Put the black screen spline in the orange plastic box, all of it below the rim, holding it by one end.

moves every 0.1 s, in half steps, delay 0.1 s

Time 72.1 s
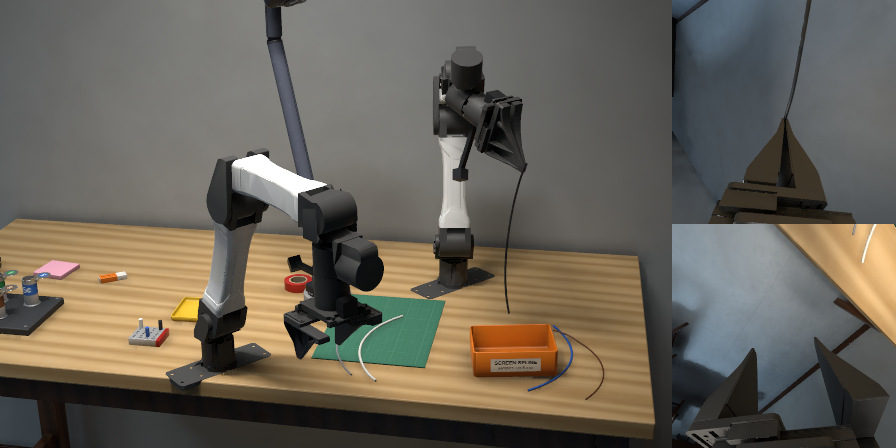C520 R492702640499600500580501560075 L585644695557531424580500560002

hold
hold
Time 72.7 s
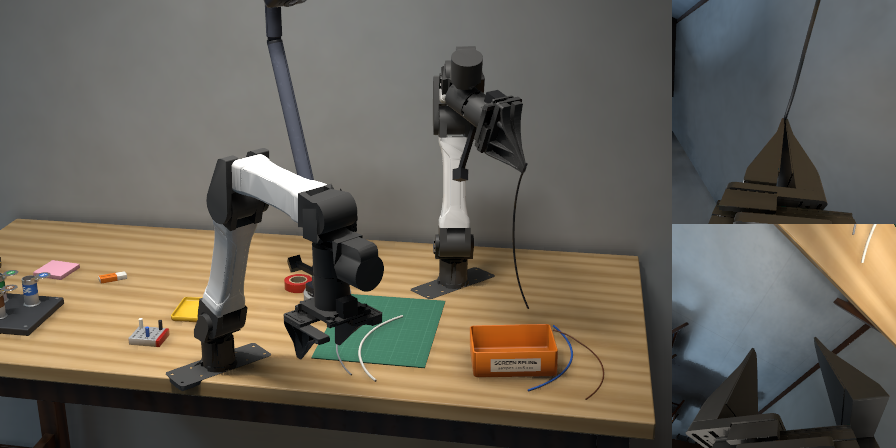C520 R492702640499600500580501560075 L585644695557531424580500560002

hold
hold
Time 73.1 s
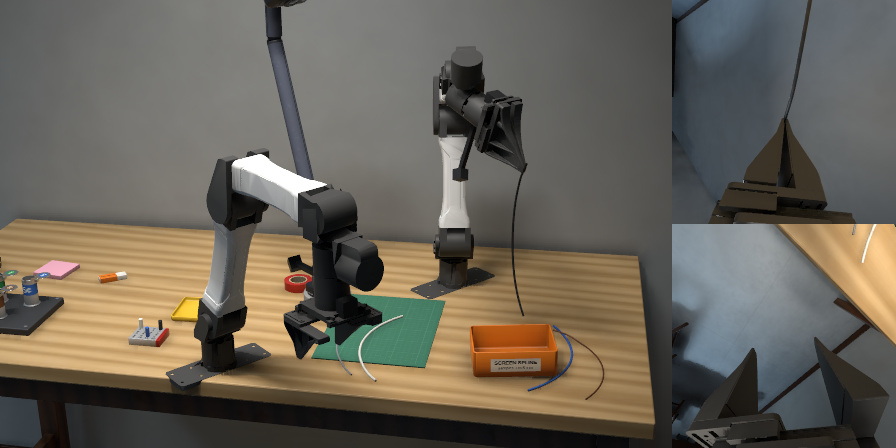C520 R492702640499600500580501560075 L585644695557531424580500560002

hold
hold
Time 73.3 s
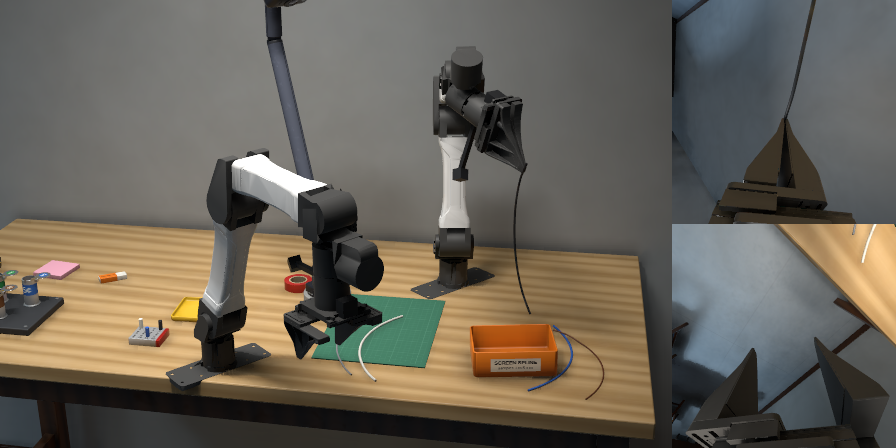C520 R492702640499600500580501560075 L585644695557531424580500560002

hold
hold
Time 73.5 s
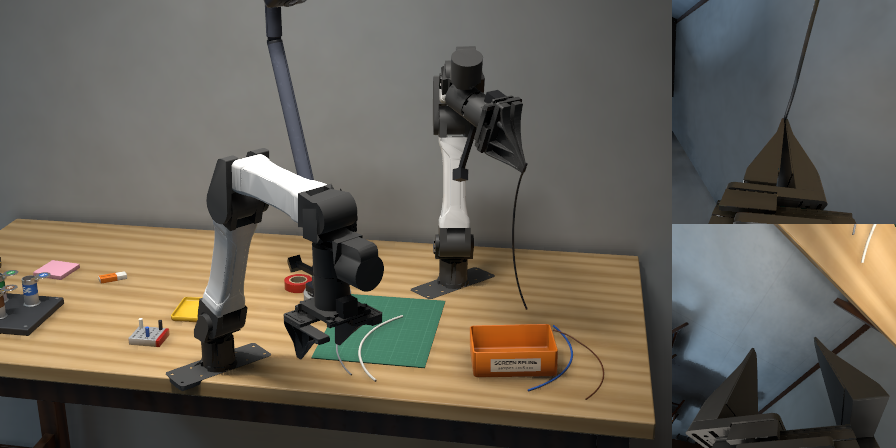C520 R492702640499600500580501560075 L585644695557531424580500560002

hold
hold
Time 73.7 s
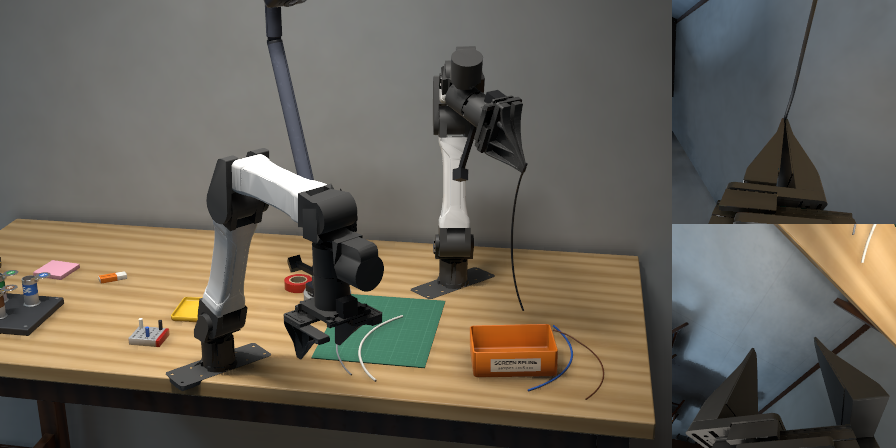C520 R492702640499600500580501560075 L585644695557531424580500560002

hold
hold
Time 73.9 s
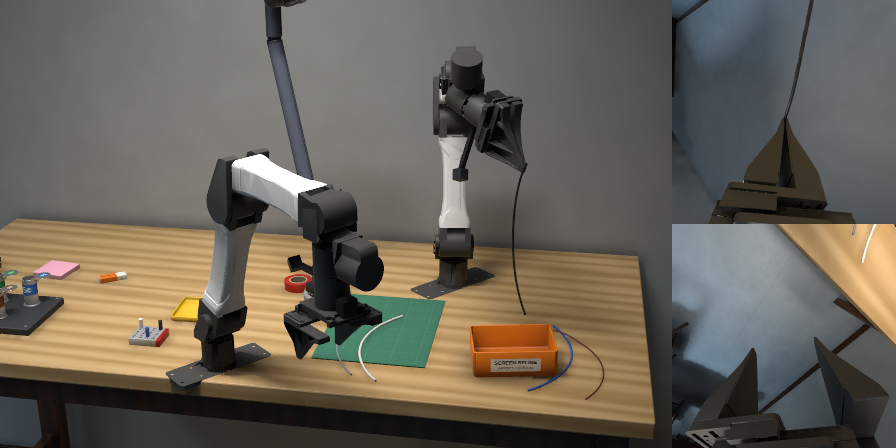C520 R492702640499600500580501560075 L585644695557531424580500560002

hold
hold
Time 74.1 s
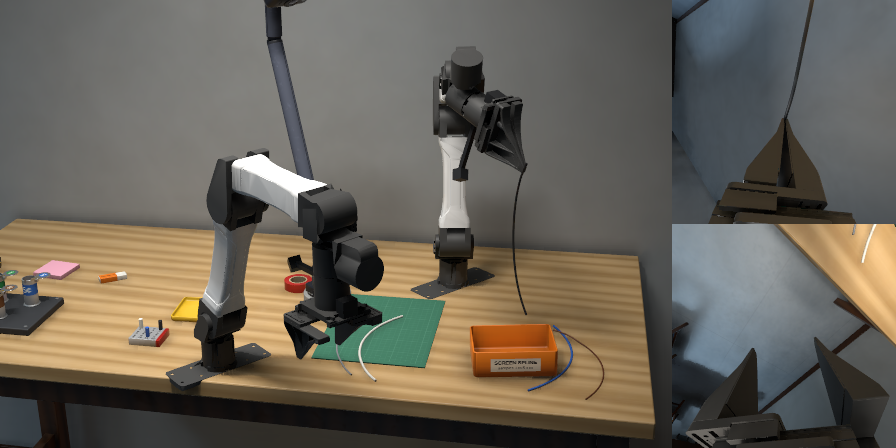C520 R492702640499600500580501560075 L585644695557531424580500560002

hold
hold
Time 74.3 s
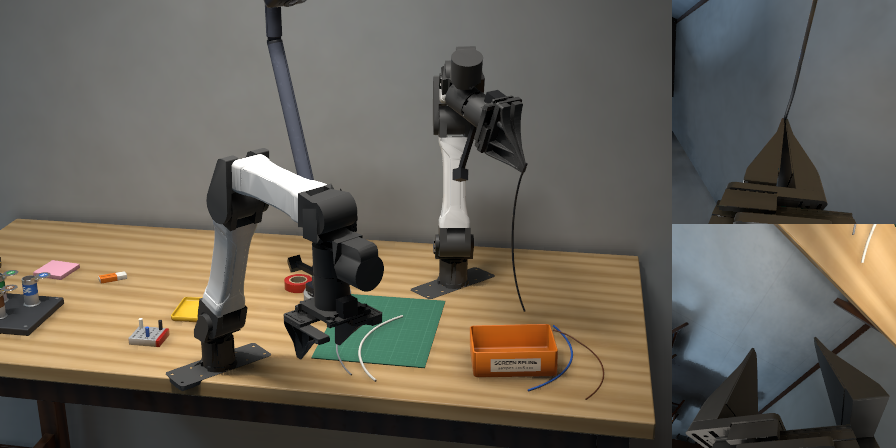C520 R492702640499600500580501560075 L585644695557531424580500560002

hold
hold
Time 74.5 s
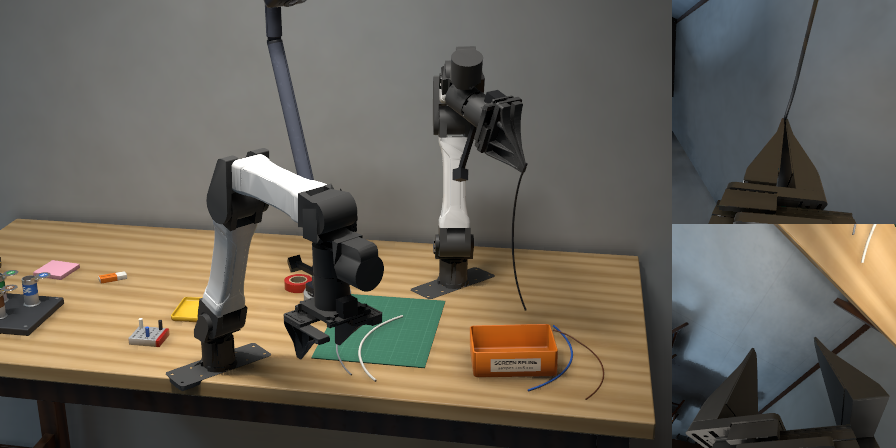C520 R492702640499600500580501560075 L585644695557531424580500560002

hold
hold
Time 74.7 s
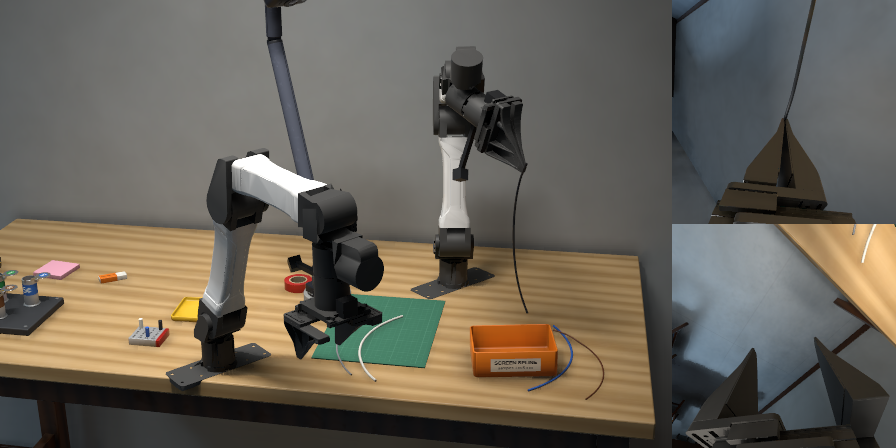C520 R492702640499600500580501560075 L585644695557531424580500560002

hold
hold
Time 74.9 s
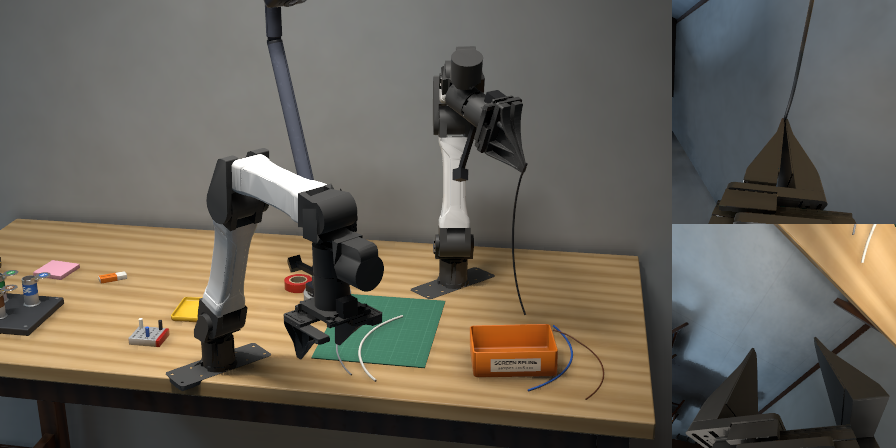C520 R492702640499600500580501560075 L585644695557531424580500560002

hold
hold
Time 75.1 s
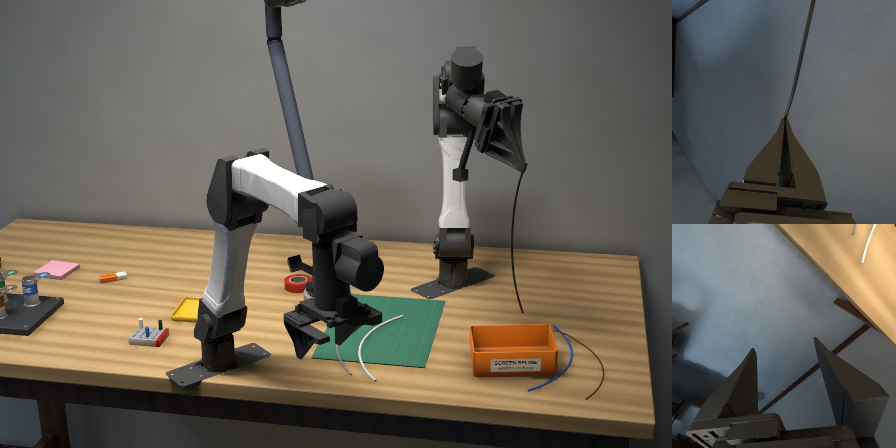C520 R492702640499600500580501560075 L585644695557531424580500560002

hold
hold
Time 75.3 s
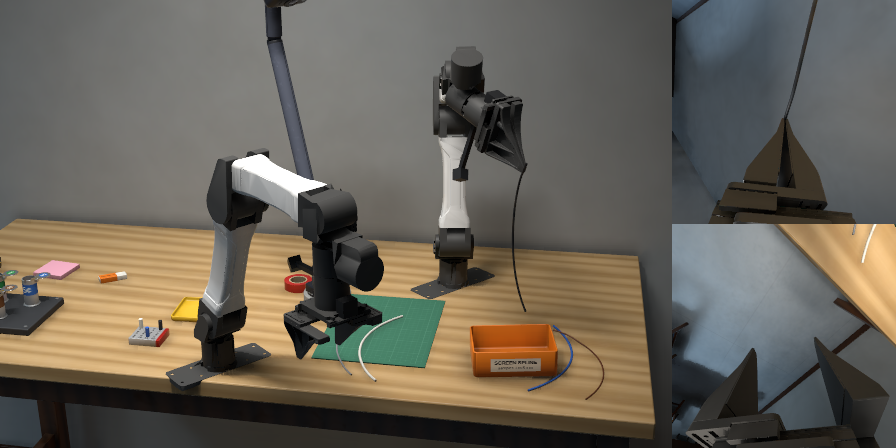C520 R492702640499600500580501560075 L585644695557531424580500560002

hold
hold
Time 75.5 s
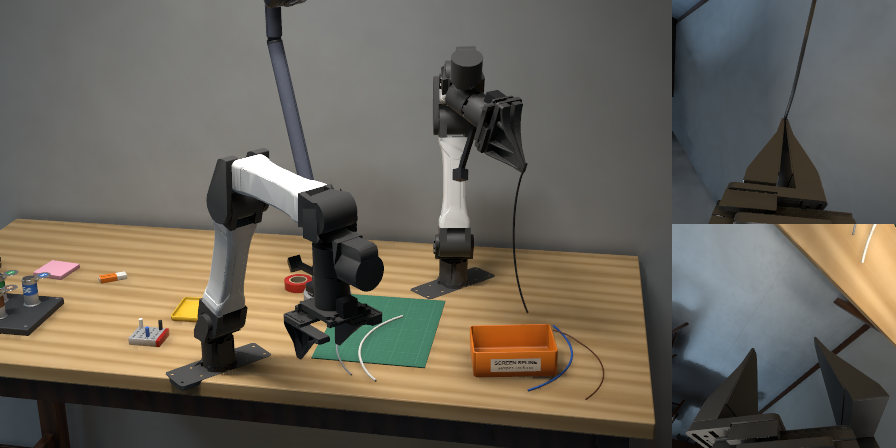C520 R492702640499600500580501560075 L585644695557531424580500560002

hold
hold
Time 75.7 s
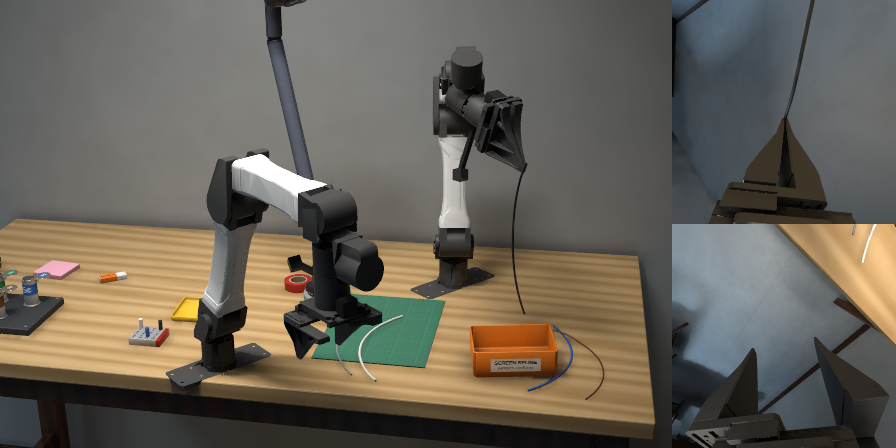C520 R492702640499600500580501560075 L585644695557531424580500560002

hold
hold
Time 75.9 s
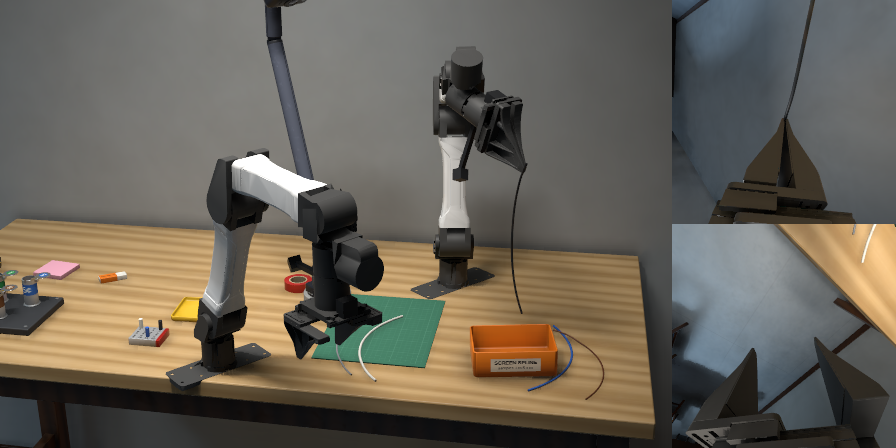C520 R492702640499600500580501560075 L585644695557531424580500560002

hold
hold
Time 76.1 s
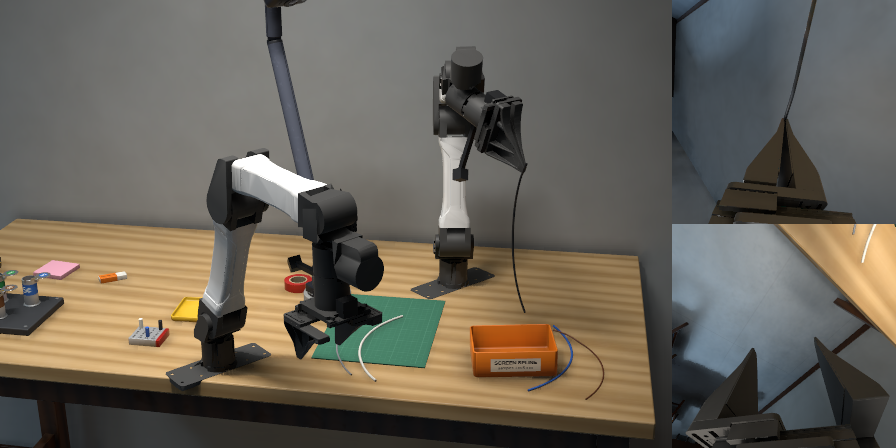C520 R492702640499600500580501560075 L585644695557531424580500560002

hold
hold
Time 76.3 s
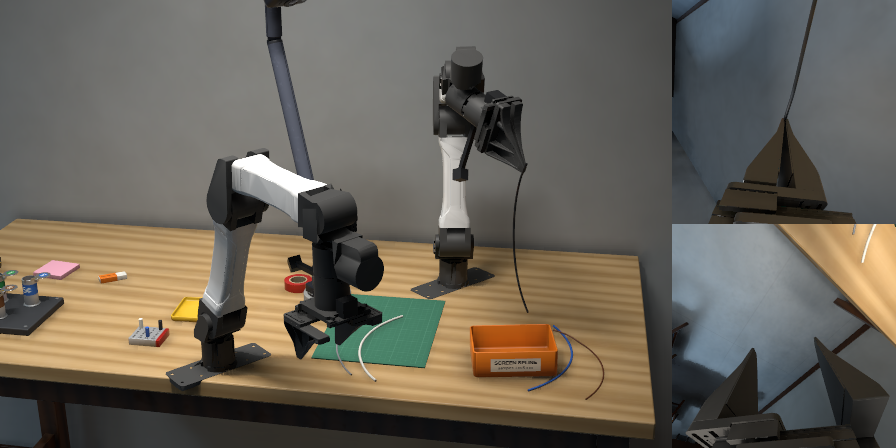C520 R492702640499600500580501560075 L585644695557531424580500560002

hold
hold
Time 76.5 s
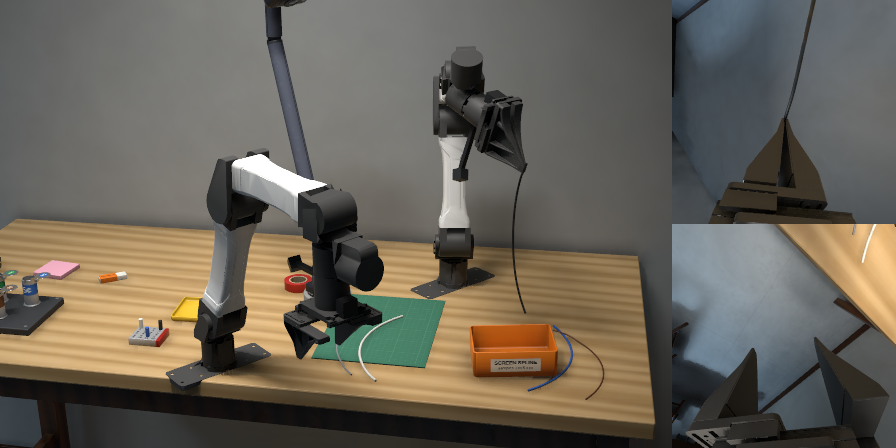C520 R492702640499600500580501560075 L585644695557531424580500560002

hold
hold
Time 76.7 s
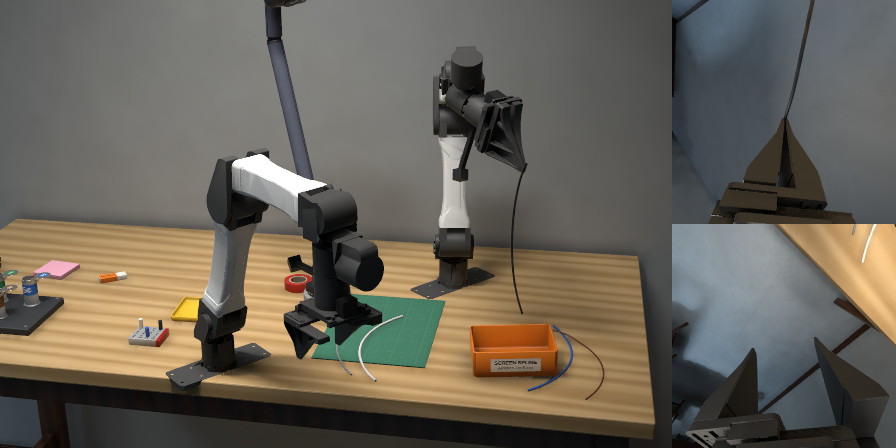C520 R492702640499600500580501560075 L585644695557531424580500560002

L511524495
L522552489500500500500
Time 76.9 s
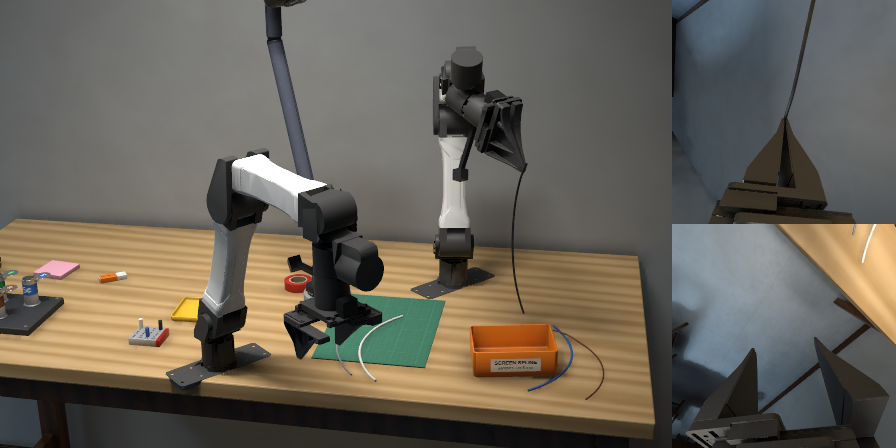C520 R492702640499600500580501560075 L585644695557531424580500560002

L532584485505500503500
L535598485507500505500
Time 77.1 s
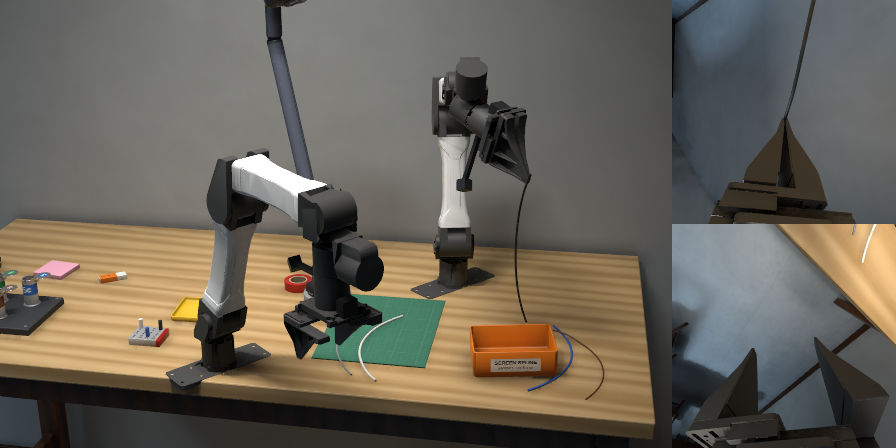C520 R492702640499600500580501560075 L587651694557532424580500560002

L533610494507498507500
L528612505510494510500
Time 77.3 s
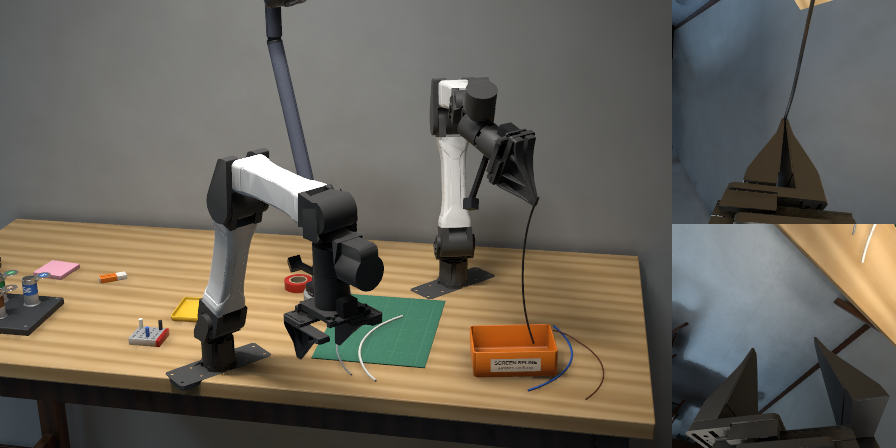C520 R492702640499600500580501560075 L591661692557535426580500561002

L518608512514484512500
L511604515516476516500
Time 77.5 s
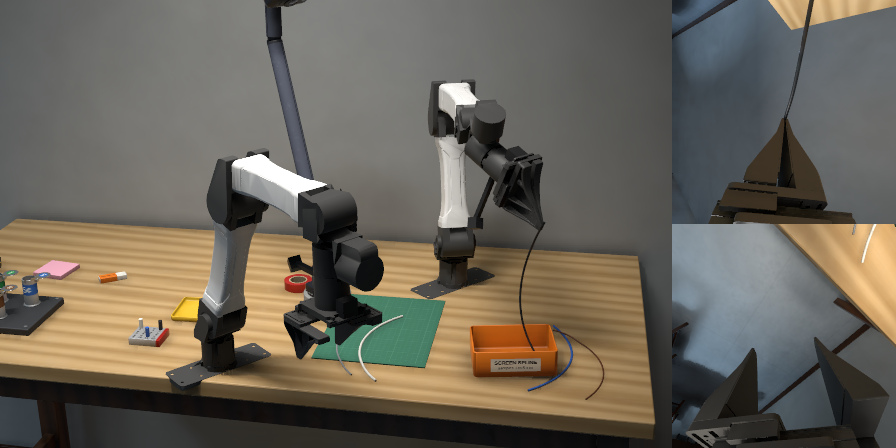C520 R492702640499600500580501560075 L593673693558541429578499563002

L515604510521470519500
L515608506526470522500
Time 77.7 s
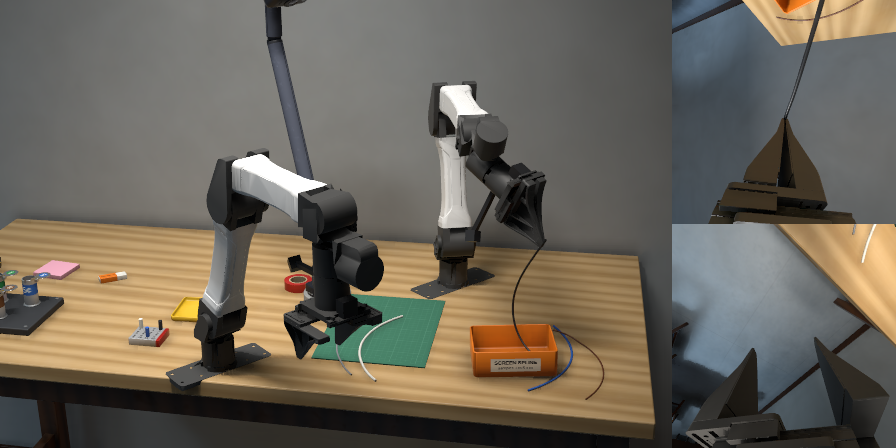C520 R492702640499600500580501560075 L594681694561547436572500569002

L519604501526472525500
L520588492524472526500
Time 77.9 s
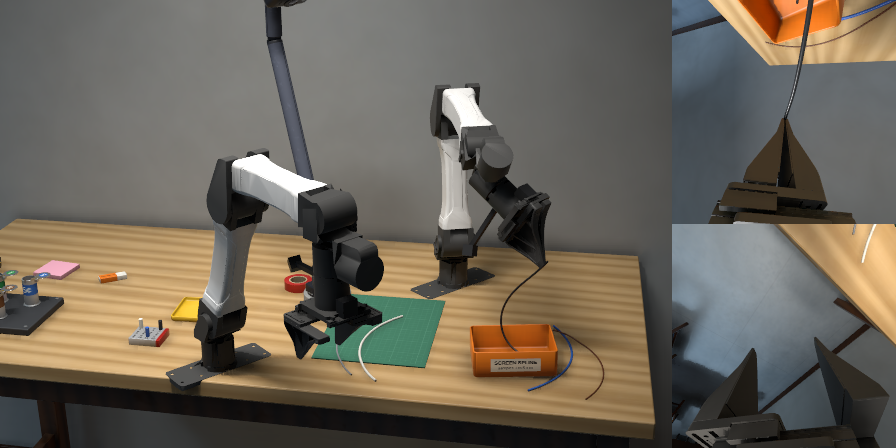C520 R492702640499600500580501560075 L595693694562558447565499576002

L516576477518474527500
L506576466516476530500
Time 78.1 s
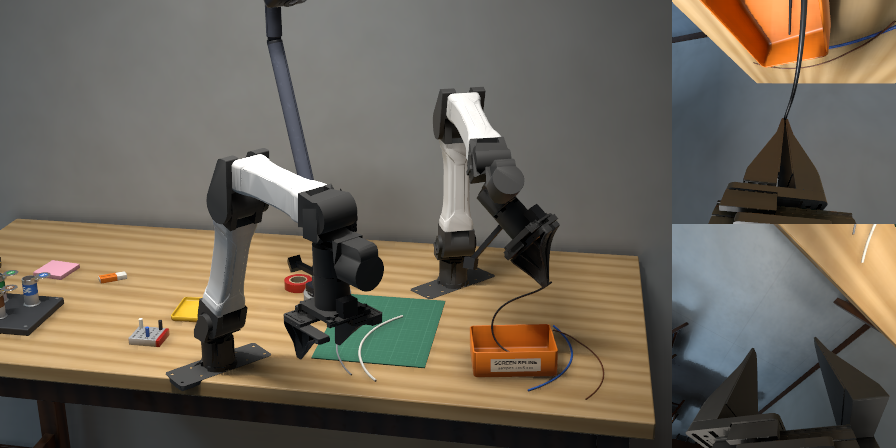C520 R492702640499600500580501560075 L597701693561567458558498581002

L490582462517478531500
L477588463519480532500
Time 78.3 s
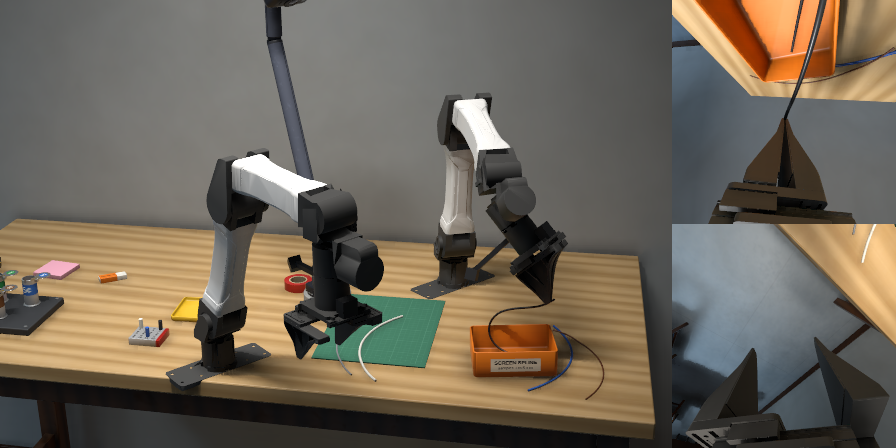C520 R492702640499600500580501560075 L597708690557575466552499585002

L470590477517486531500
L468586490514490526500
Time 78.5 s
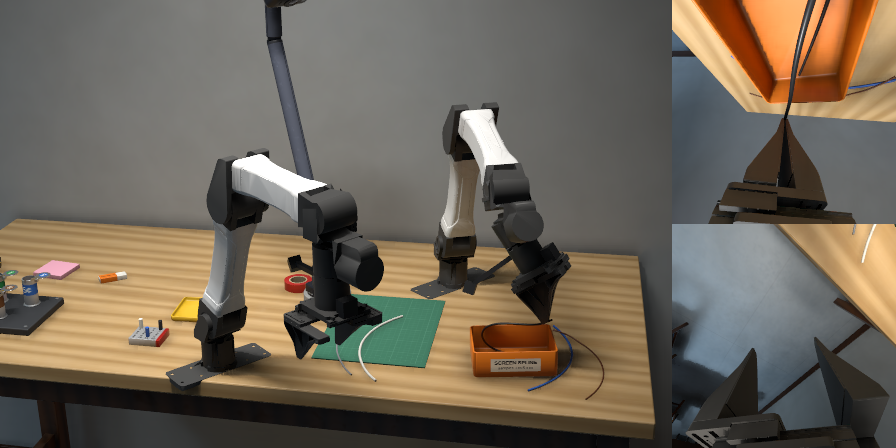C520 R492702640499600500580501560075 L594717686551582474547499588002

L473576501509492518500
L482566505507494512500
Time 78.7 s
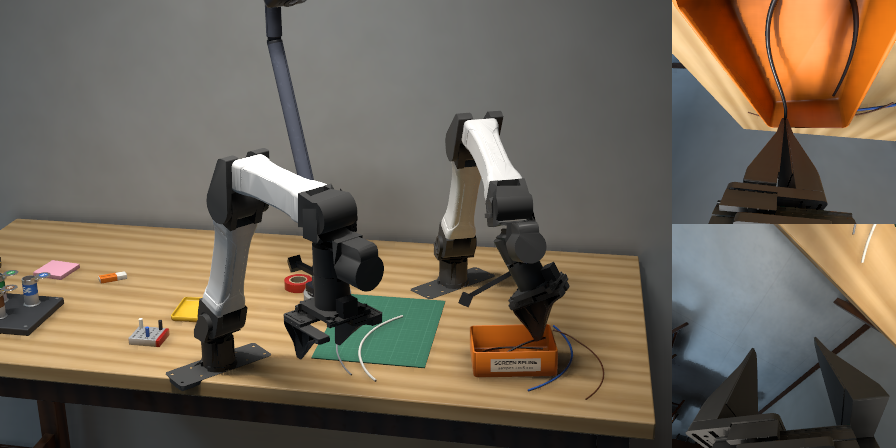C520 R492702639499600500580501560075 L591724686545586478545499589002

L487560508
L489554509504498505500
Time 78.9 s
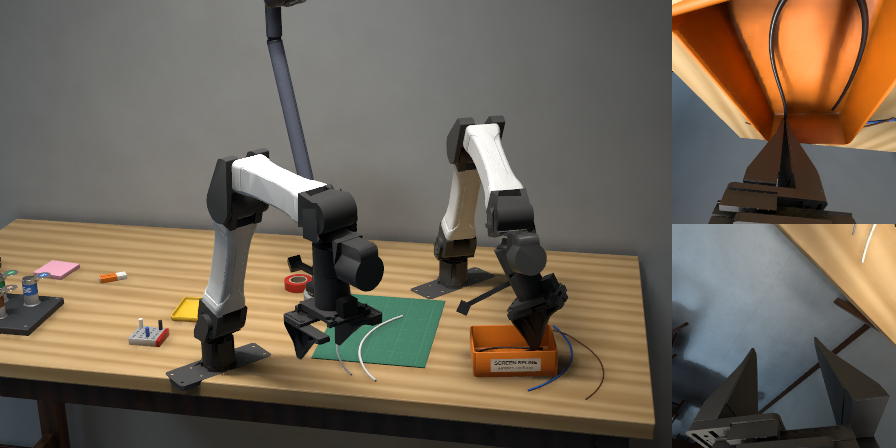C520 R492702640499600500580501560075 L590729686543588479544500590002

L489540509
hold
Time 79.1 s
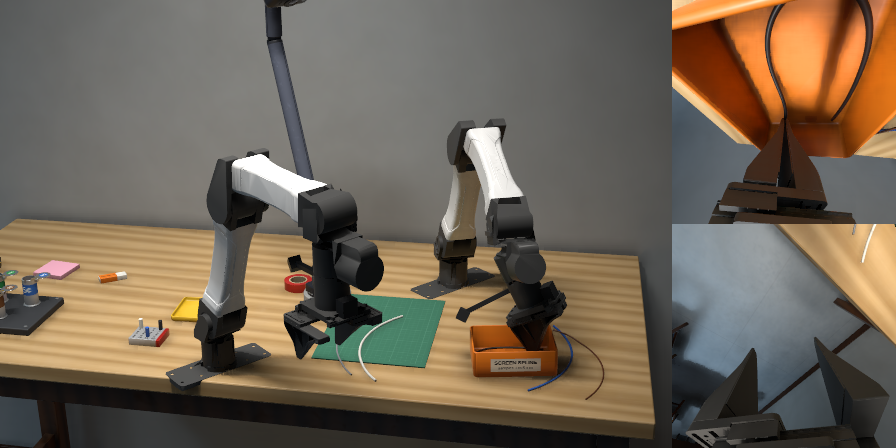C520 R492702640499600500580501560075 L590733686543588480543500590002

hold
hold
L492514502503510502520
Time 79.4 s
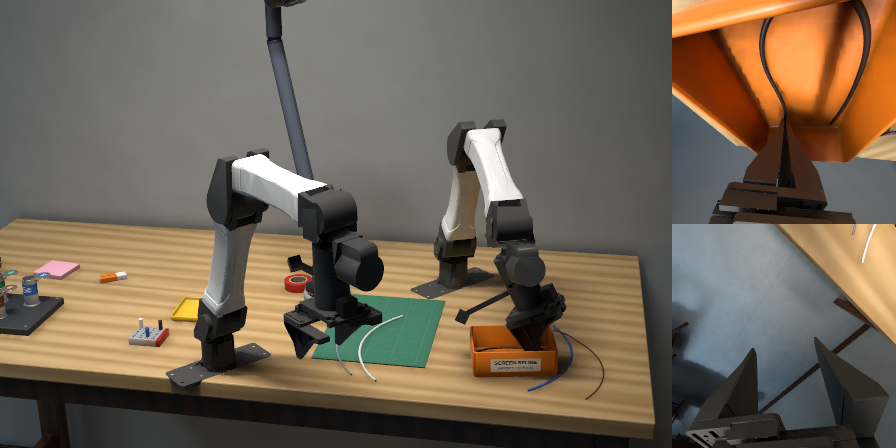C520 R492702640499600500580501560075 L590733687543588480543499590002

L489514502502520501525
L489512502502532501500
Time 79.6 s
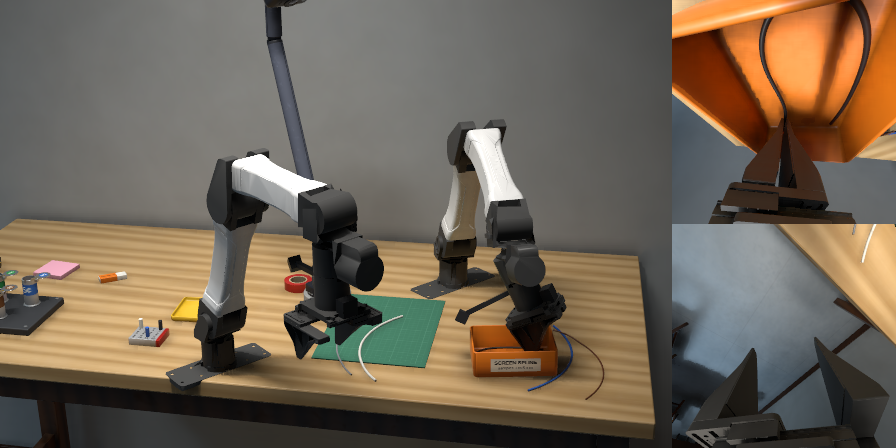C520 R492702640499600500580501560075 L590733687543588480544499590014

L489502502498538499505
L488490499495542497500
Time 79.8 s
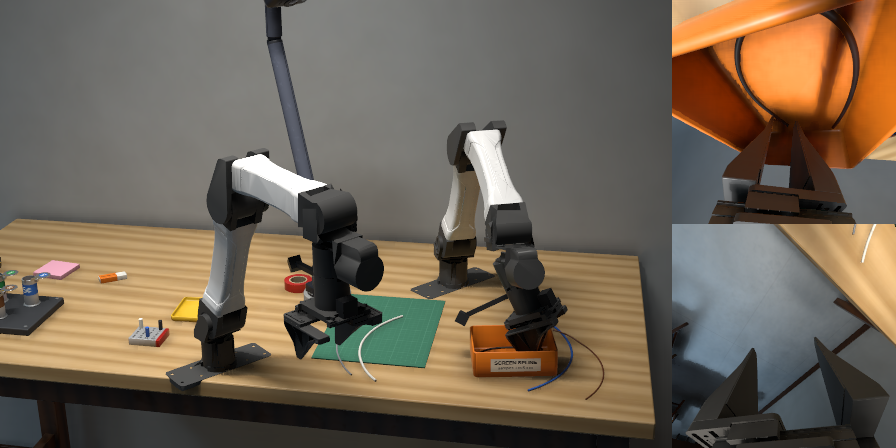C520 R492702639499600500580501560075 L589735687541588477552498585027

L490486500493542495500
L492484497490540493500
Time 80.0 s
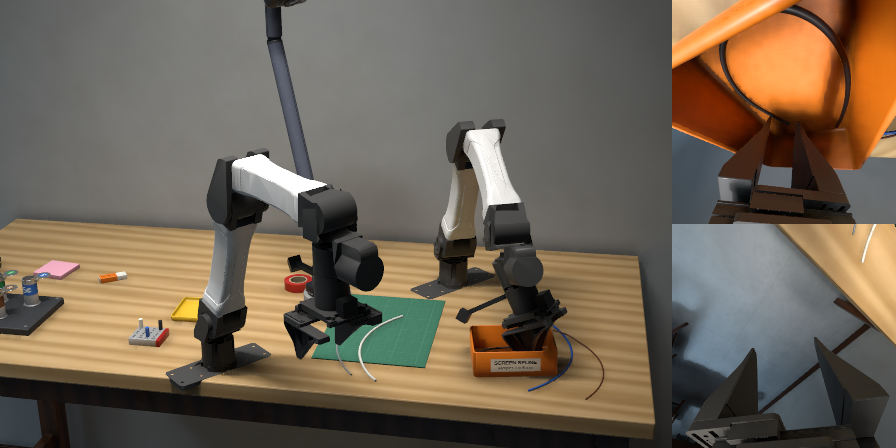C520 R492702639499600500580501560075 L589735687538588471563498577032

L492482494485538490500
L493484493479532485500
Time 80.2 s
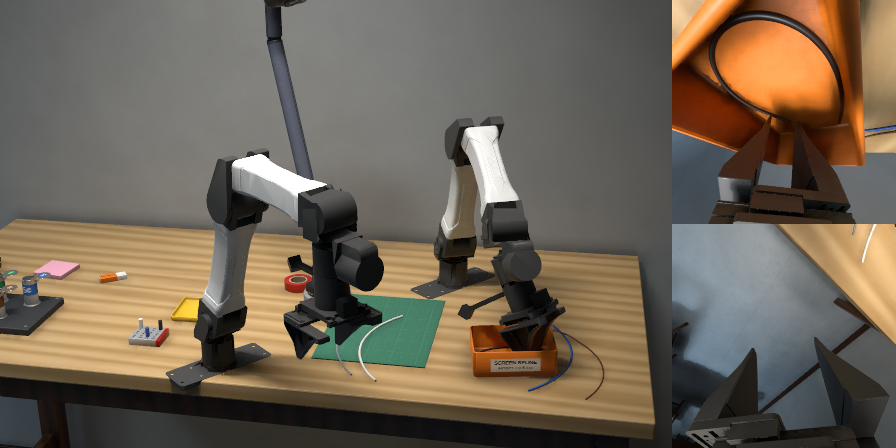C520 R492702640499600500580501560075 L588734687536586464573498568032

L494484491472526481500
L496484492469520479500
